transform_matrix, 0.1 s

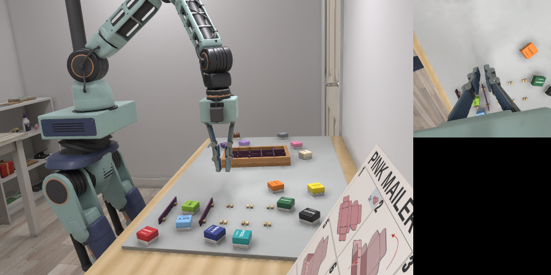R 495 -149 91, 0 0 -100, 100 5 0, 14. Base. Camera 706 -1052 401, -26 93 -24, 97 25 -8
matrix: -0.046 0.999 -0.002 0.495 0.999 0.046 0.002 -0.149 0.002 -0.002 -1.000 0.091; gripper: 0.014
base: 0.000 0.000 0.000

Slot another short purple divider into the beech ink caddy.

matrix: -0.029 1.000 0.000 0.488 1.000 0.029 -0.006 -0.208 -0.006 0.000 -1.000 0.089
